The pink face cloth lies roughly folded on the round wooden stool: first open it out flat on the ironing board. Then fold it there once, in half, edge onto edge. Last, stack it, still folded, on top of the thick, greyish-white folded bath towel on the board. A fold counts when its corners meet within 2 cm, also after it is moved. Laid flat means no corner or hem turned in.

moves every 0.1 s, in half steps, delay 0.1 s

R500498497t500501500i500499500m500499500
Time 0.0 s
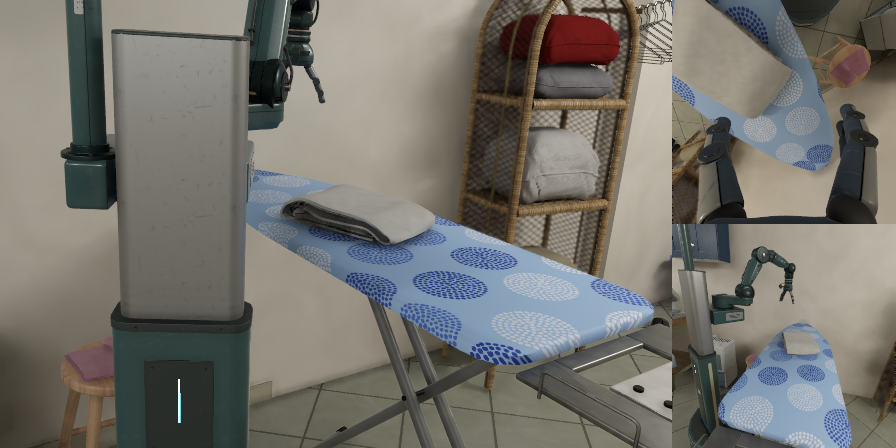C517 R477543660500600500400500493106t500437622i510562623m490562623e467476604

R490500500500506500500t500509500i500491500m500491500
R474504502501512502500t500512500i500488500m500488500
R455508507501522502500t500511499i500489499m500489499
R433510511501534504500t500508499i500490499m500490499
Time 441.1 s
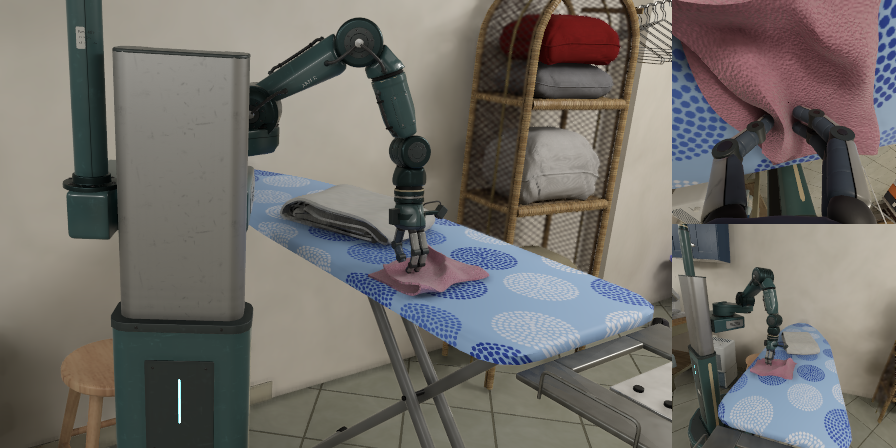C517 R541614573506599488549487414017t500483622i510515623m490514624e509507581

Rt500506500i500495500
Rt500509497i500493498m500491497
Rt500520489i500485493m500483492
R497500500t500525485i500481490m500478489
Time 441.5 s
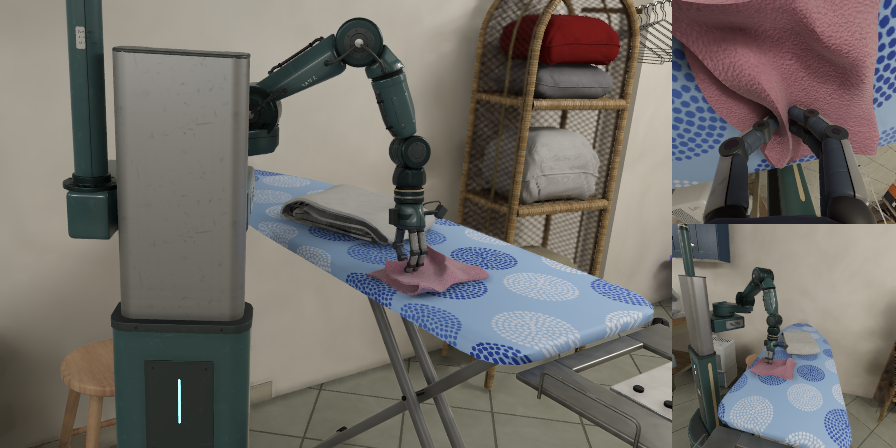C517 R541614573506599488549486414004t500490622i510509623m490509623e509507581

Rt500520489i500485493m500483492
R496500501t500517491i500487495m500485494
R496498501t500516492i500488495m500486494
Rt500515492i500489495m500487494
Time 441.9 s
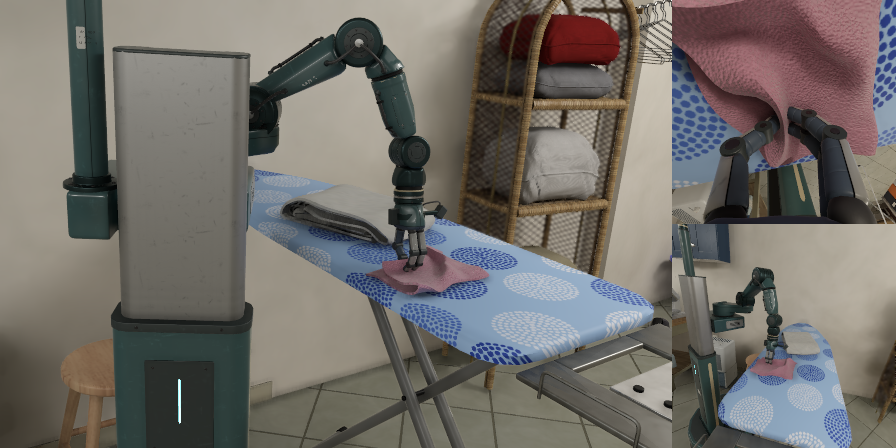C517 R541614574506599488549486414002t500491622i510508622m490508623e509507581

Rt500514493i500490496m500488495
R497500500t500513493i500491496m500489495
Rt500512494i500492496
Ri500492497m500490496
R497498500
Rt500512495
hold
Rt500511495i500493497
hold
Rt500510495m500491496
Rt500510496i500494498m500491497
Rt500509496
Rm500492497
R497500500t500509496
R496500501t500508496i500495498m500493497
Rt500508497
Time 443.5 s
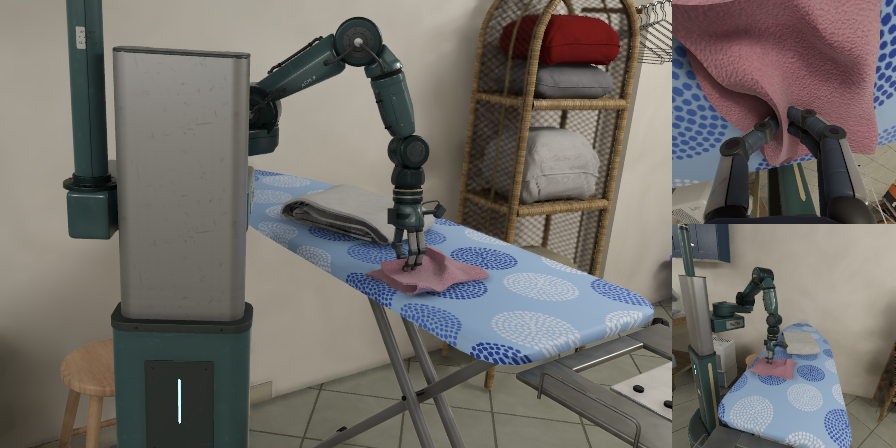C517 R541614574506599488549486414003t500490622i510508623m490508623e509507581

Ri500496498
hold
Rt500507497
R499496498m500494498
R499488496504500502500
R498482494507498502500e510482480
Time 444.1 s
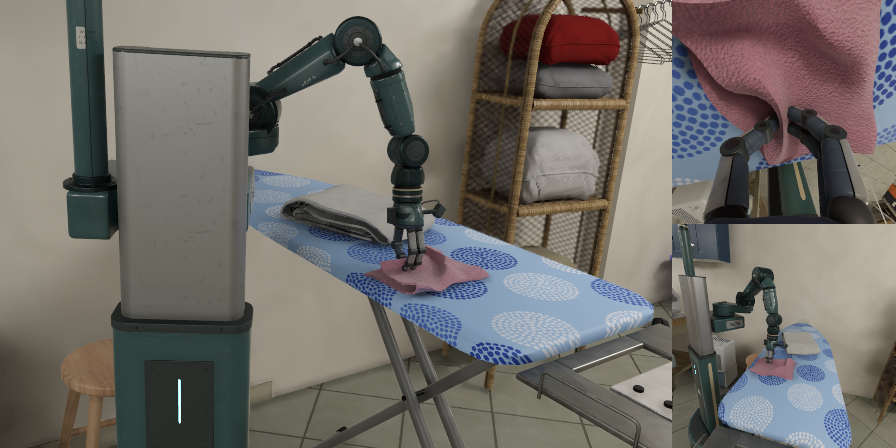C517 R541613574506599488550487414003t500490622i510508623m490508624e509507581

R499484496507498502500e517478477
R498490494e519484478
R496494495501500502500
hold
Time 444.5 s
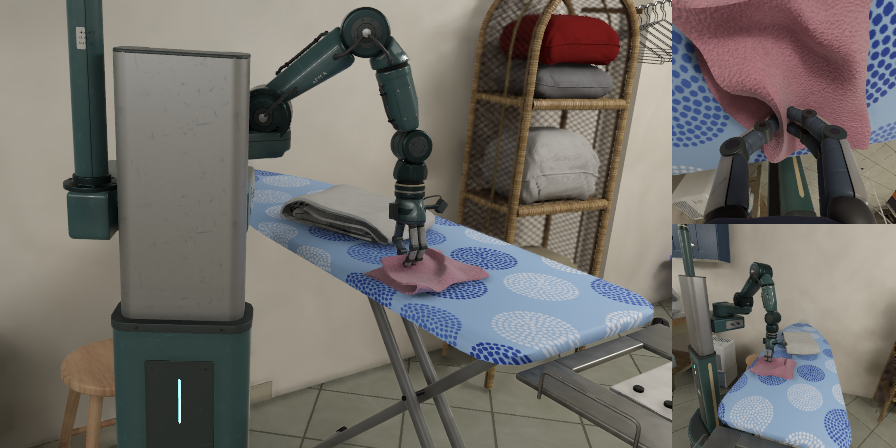C517 R541610572504600492550491414004t500490622i510508622m490508624e512502576

hold
hold
hold
hold
R498492497
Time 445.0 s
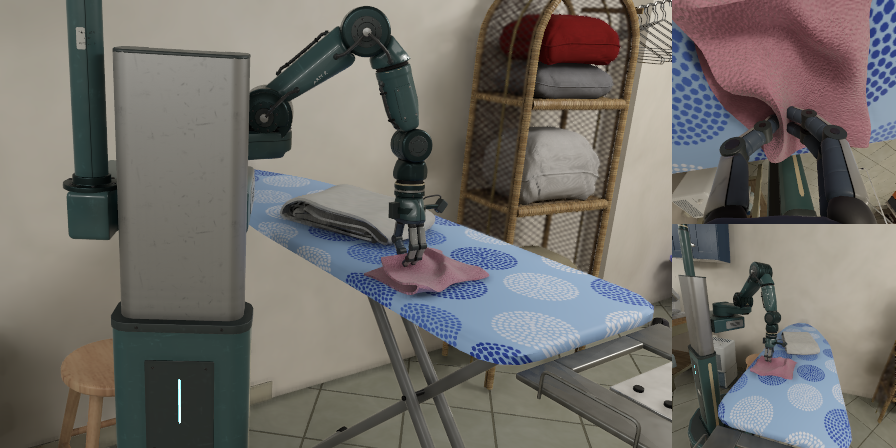C517 R540610573504600492550491414004t500490622i510508622m490508624e512502576

R495484491499502498500
R490482487
R487486487499500498500
R486492485
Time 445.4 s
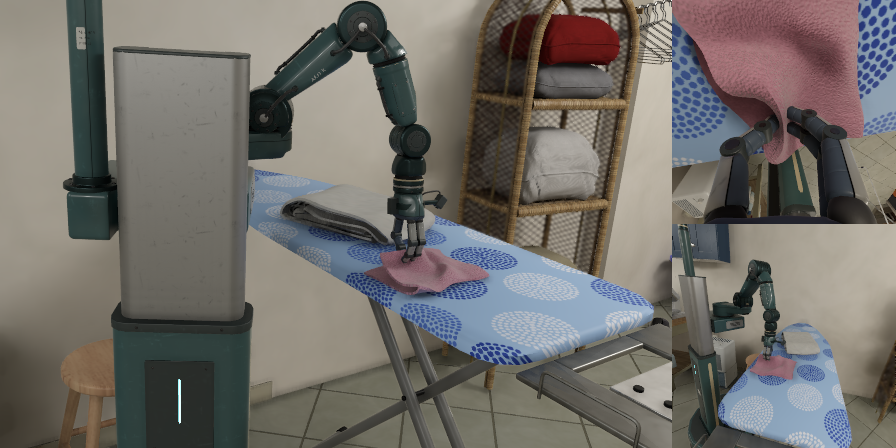C517 R539607570505599491550490414004t500490622i510508622m490508624e509500575

R483498485
R484498482
R483498485
R488498491
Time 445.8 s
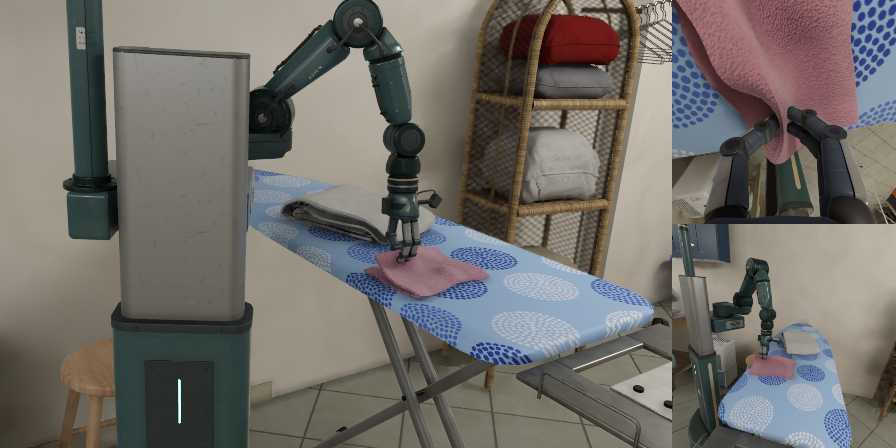C517 R536607567505599491550490414004t500490622i510508622m490508624e508498572

hold
hold
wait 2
R498500501
R500504503
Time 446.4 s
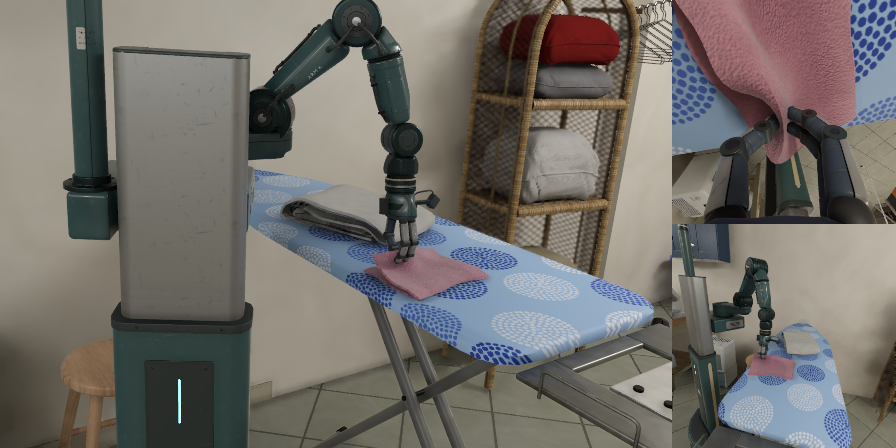C517 R536607566505599491550490414004t500490622i510508622m490508624e508498572

R501508504
R502510506
R501510504
R500506503
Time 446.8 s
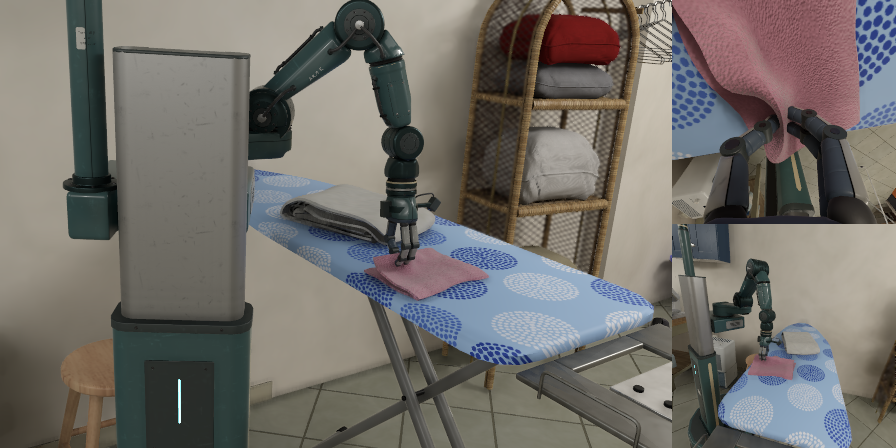C517 R536609567505599491550490414004t500490622i510508622m490508624e509500573

hold
Rm500493497
hold
Ri500496499
Rt500500499i500502500m500500499
R497498502t500488500i500513501m500513500
Rt500480500i500521501m500521500
